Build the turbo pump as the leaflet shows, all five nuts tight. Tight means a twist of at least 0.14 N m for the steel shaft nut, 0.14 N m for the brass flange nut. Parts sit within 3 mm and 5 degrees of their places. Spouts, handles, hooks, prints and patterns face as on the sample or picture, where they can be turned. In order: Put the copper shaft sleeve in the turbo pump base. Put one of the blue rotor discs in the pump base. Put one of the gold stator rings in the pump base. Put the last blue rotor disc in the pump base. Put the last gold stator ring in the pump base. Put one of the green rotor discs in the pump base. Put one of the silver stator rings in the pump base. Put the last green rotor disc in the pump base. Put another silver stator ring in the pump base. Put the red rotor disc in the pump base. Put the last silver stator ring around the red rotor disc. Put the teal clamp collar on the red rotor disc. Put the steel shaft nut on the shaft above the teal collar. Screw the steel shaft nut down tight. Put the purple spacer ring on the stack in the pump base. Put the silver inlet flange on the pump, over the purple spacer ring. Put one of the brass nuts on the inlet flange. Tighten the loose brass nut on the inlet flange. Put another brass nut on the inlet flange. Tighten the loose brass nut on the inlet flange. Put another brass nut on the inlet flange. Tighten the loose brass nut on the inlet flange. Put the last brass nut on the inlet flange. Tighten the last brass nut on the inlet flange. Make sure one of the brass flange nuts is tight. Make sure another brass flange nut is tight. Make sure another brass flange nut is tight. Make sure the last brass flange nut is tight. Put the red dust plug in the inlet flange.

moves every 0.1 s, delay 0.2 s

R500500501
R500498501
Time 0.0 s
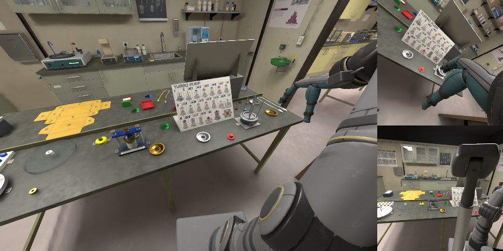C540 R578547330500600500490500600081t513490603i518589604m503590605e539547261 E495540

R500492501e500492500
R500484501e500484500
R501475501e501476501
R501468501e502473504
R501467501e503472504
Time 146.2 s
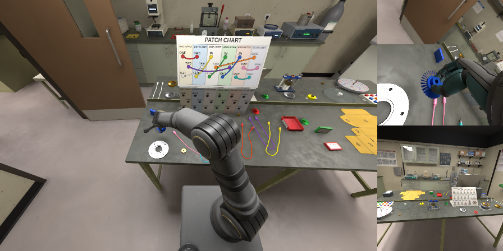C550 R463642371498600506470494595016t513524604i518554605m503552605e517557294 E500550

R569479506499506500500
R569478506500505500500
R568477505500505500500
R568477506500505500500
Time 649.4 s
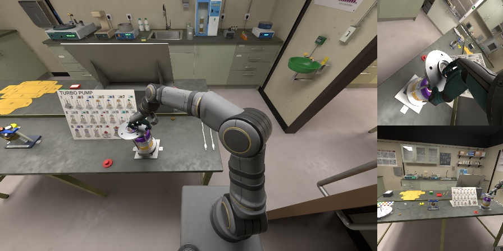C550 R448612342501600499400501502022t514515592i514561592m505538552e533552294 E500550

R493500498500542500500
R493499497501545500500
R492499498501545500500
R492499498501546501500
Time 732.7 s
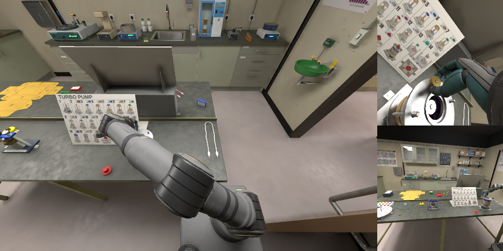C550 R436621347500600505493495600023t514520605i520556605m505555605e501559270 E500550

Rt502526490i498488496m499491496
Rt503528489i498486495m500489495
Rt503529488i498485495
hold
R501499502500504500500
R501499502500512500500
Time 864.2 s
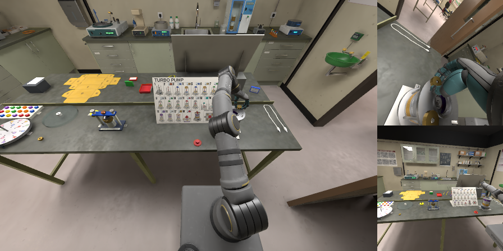C550 R576620392505600499594495467021t513522604i520556605m505555605e533582322 E500550

R500496500500478500500t500498500i500503500m500503500
R501496499500464500500t500496500i500504500m500506500
R501497499500447500500
R501499498500436500500m501503500
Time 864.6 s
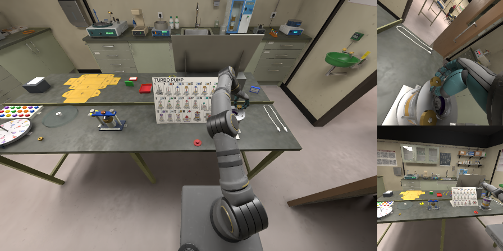C550 R576620392505600499597495477025t513520604i520559605m504558605e530578320 E500550

R500501498500429500500i500501500
R499502499500427501500
R500501499500431500500
R501499500501435500500
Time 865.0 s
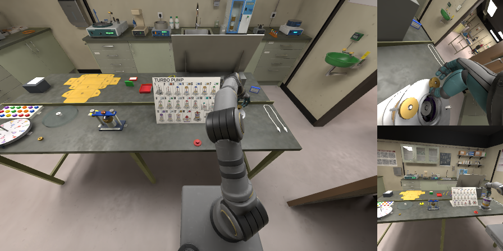C550 R576619392504600502591495541032t512517604i520562605m505562605e527560305 E500550

R502498500501439500500
R502497501501441500500
R503497501501440501500
R504497501501435501500
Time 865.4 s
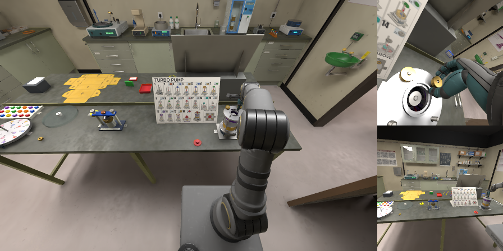C550 R575620392502600503537496593033t514516604i520562605m505562605e543551294 E500550

R506497501501430502500t492500500
R507497502502427502500
R504499502501427503500
R502501501501436503500t499500500
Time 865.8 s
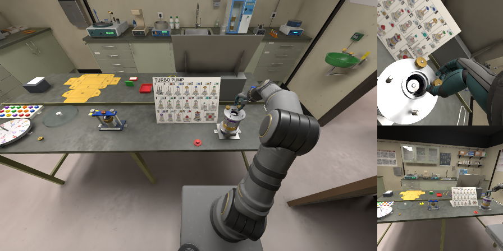C550 R576620392501600503467497595033t517517604i520562605m505562605e559555296 E500550

R503503499500447502500t501500500
R503504498500465501500
hold
Rt501500500
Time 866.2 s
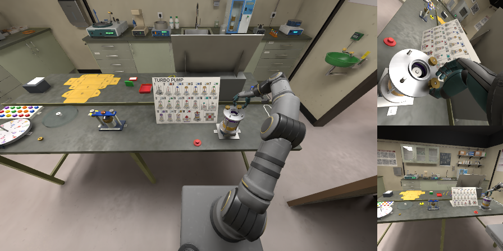C550 R576619393496600503411495546033t511516604i520562605m505562605e570574311 E500550

hold
hold
hold
Rt500505500i500495500m500496500
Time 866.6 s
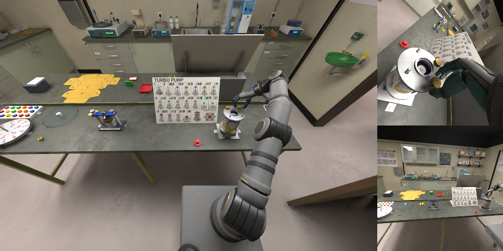C550 R576620392495600502405495531033t513516604i520562605m505562605e571583316 E500550

Rm500495500
Rt500505500i500495500
Rt500501500i500499500m500499500
Rt500506499i500497499m500498499
Rt501512497i499494498m500495498
Rt501517495i499492498m500492498
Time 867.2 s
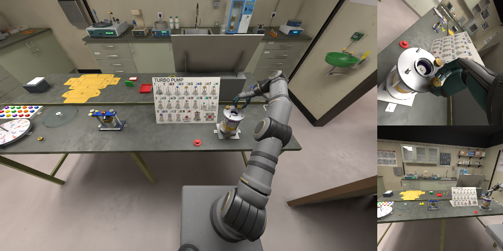C550 R576620392495600502405495531022t513522604i520556605m505557605e571583316 E500550

hold
Rt502516495i499491498
R499499500500501500500
R499500500500503500500
R500500500500505500500
R500499500500512500500
R499499500500524500500t502514496i499493498m499495498
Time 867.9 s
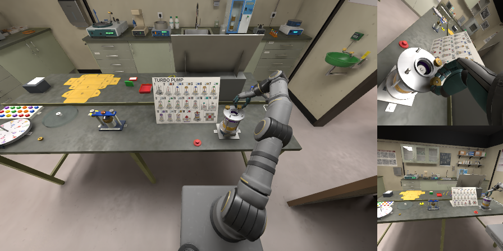C550 R576620392495600502406495532020t513523604i520555605m506555605e571582315 E500550

R499499500500540500500t502513496i499494498
R499500499500555500500t501512497m500496499
R499500499499566500500i499495499m500497499
R499500499499572500500t502513497
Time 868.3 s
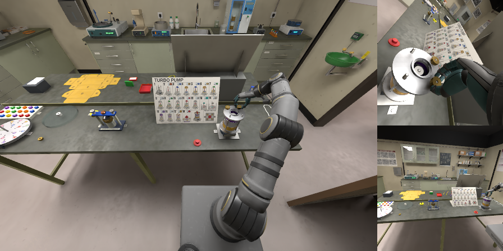C550 R576620392496600503415495553020t513522604i520555605m505555604e570571309 E500550

R500500499500572499500
R499501499500568499500t503512497
R499501500501562499500t503510498
R499501500501559500500t503508498e448497504
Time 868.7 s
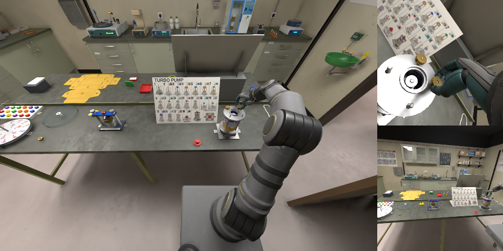C550 R576620392499600503476496597020t512523604i520556605m505556605e558555296 E500550

R499501501501558500500
R500500501500561499500
R500500501499566498500
R500499502499571498500t504509498i498492498m500495498
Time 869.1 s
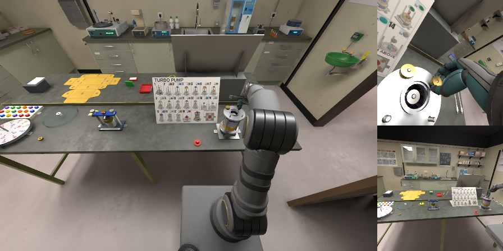C550 R576621392501600504544496590019t512524604i521556605m505556605e542552295 E500550

R500499502500574497500t504510498m500495498
R500499502500573497500t503511497
R500499502500565498500i499494498m500497499
R500500501499553499500t503510498i499495499m500499500
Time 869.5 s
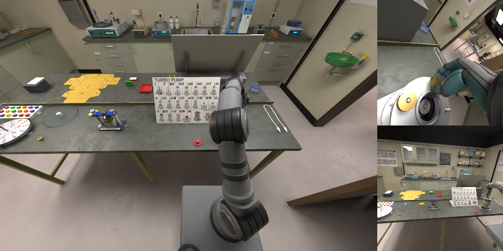C550 R577620392503600502594497534020t513523604i520556605m505555604e527562306 E500550

R500500500499533499500t503509498i500496499
Rt504508498
Rt503506499i500497499m500499500
R500500500t503505499i499498499m500500499
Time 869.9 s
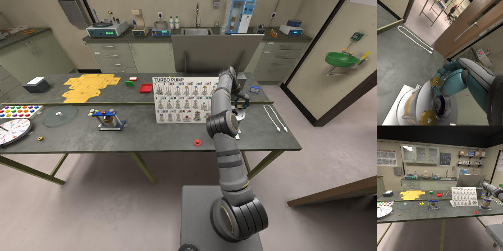C550 R576620392504600499595496470020t512522604i520555605m505555605e531580321 E500550

hold
Rt502504499
Rt501502500i500498500m500500501
R501500500500498500500t500499500i501500500
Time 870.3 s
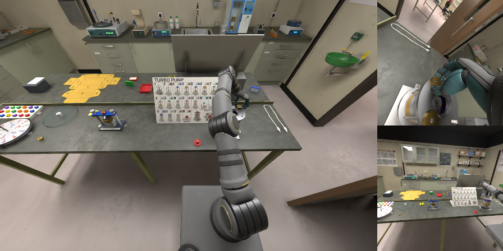C550 R576620392505600499594495466021t512522604i520556605m505556604e533582322 E500550

R501499500500496500500t500499500i500501500m500501500
R500498500500493500500t500498500i500502500m500502500
R500496500500483500500t500498500i500503500m500503500
R501496500500470500500t500496500i500504500m500504500
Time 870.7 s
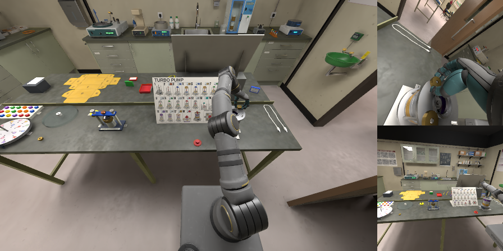C550 R576620392505600499595495469023t512521604i520557605m505556605e532581322 E500550

R501497499500453500500i500504500m500504500
R500498499500440500500t501497500m500503500
R499500498500431500500
R500501498500427500500
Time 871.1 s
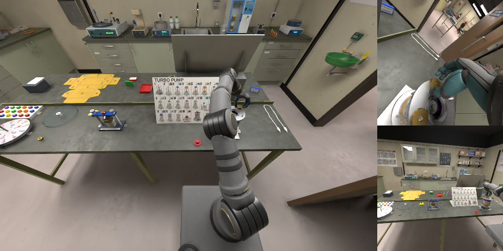C550 R577619392505600500600495504031t512517604i520561605m505561605e527572315 E500550

R500502499500429500500m500501500
R501500500500434500500
R501498500501438500500
R502497500501440500500
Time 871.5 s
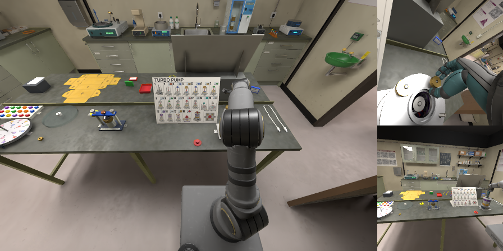C550 R576620392503600502566496575033t513516604i520562605m505562605e533555299 E500550

R503497501501441501500
R504497501501437501500t497501500
R504498502501432502500
R502498502501428503500
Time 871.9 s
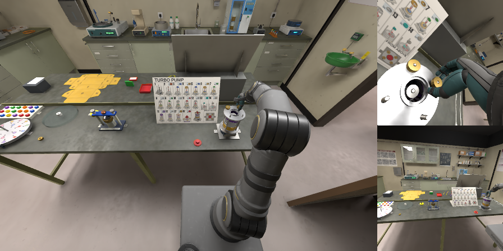C550 R576620392502600503503497600034t515515605i520562605m505562605e549552294 E500550

R501498502501426503500
R502500501501433503500
R503502500501443502500
R503504499500458502500
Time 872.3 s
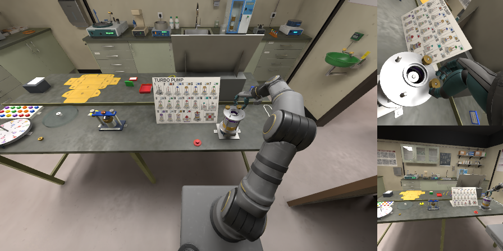C550 R575619393498600503430496571033t512516605i520562605m505562605e564561302 E500550

R502504498499475501500
hold
hold
R500500499500500500500
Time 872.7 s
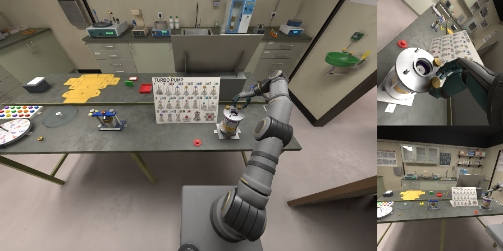C550 R576620392495600502405495532033t512516605i520562605m505562605e571581315 E500550

hold
hold
hold
Rt500503500i500497500m500498500
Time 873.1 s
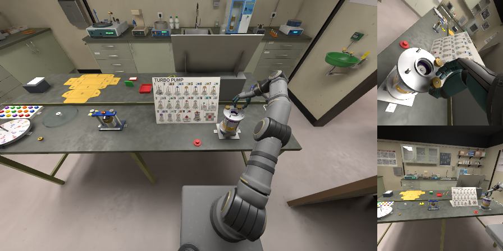C550 R576620392495600502405495531033t512516605i520562605m505562605e571583316 E500550

Rt500505500i500495500m500495500
Rt500505500i500495500
Rt500505500i500496500m500495500
Rt500503500i500498500m500499500
Rt501507498i499497499m500498499
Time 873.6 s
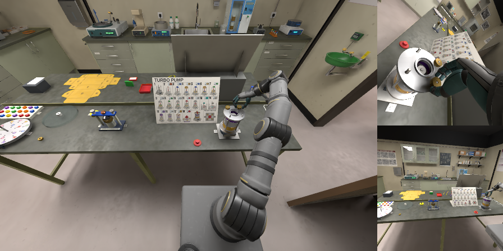C550 R576620392495600502405495531025t513520605i520557605m505558605e571583316 E500550

Rt501512496i499495498m500496498
Rt501509498i499496499m500498499
Rt501509498m500497499
R499499500500501500500t501510497i499495499
R499499500500502500500t501512497i499493499m500495499
R500499500500504500500t501513497
R500499500500508500500t502515496i499492498m500494498
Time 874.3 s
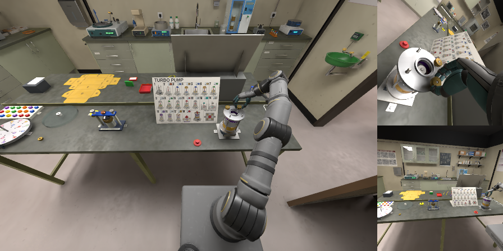C550 R576620392495600502405495532021t513523604i520556605m505556604e571583316 E500550

R500499501500519500500t502516496
R499499500500533500500t502514496i499494498m500495498
R499499500500550500500t502512497m500497499
R499500500500563500500t501511497i500495498
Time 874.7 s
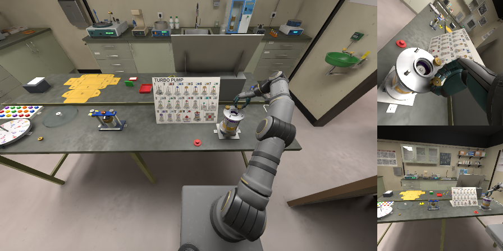C550 R576620392495600502408495540020t512523604i520555605m505555604e571578313 E500550

R499500499500571499500t501510498i500496499m500498500
R499500499500573499500
R500500499500569499500t501512497m500497499
R500501500501564500500t502510498
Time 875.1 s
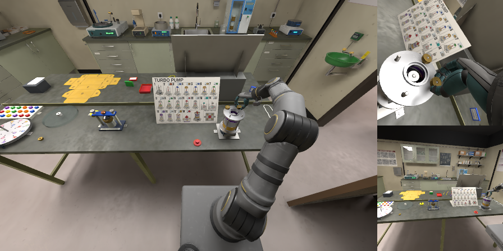C550 R576620392497600504450496586020t512522604i520555605m505555605e563559300 E500550

R500501500501560500500t502507498m500497499
R499501501501559500500
R500500501500559499500e445511518
R500500501499563498500t502508498i499494498m500496498
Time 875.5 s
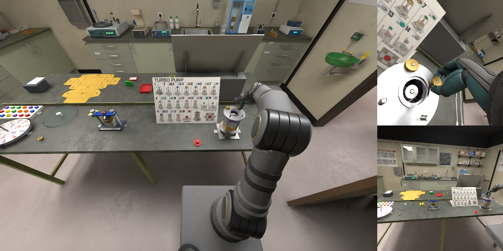C550 R576621392500600504523496597020t512523604i521556605m505556605e548551294 E500550

R500499501499568498500t504511497i498492498m500494498
R500499502500573497500t505513496i498491497m500493497
R501498502500575497500t505515496i498490497
R500499502500569497500
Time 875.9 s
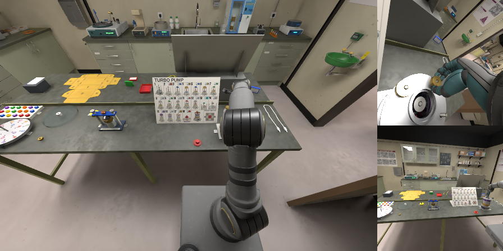C550 R576621392502600502580497560019t511524604i521556605m505556605e531557301 E500550

R500499501499559498500i498492498
R500500500499540499500t504515496m500496499
R500500500499522500500t504513496i499494498m500497499
Rt504512497
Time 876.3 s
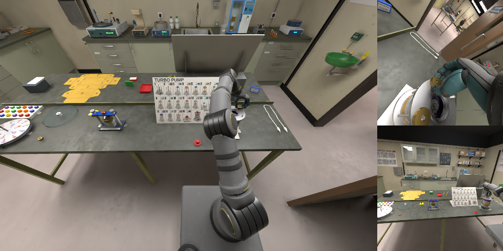C550 R576620392505600500599496485019t512523604i520555605m505555604e528575317 E500550

Rt504510498i499495499m500498499
hold
Rt503511498m500497499
Rt502506498i500496499m500498499
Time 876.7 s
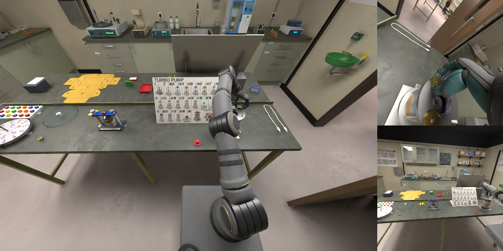C550 R576621392504600499594496466020t512523604i520556605m505555605e533582322 E500550

R501499500499499499500t500501500i500499500m500499500
R501499500499497499500t500499500i500501500m500501500
R501498500500494499500t500499500i500502500m500502500
R500497500500488500500t500498500i500502500m500503500
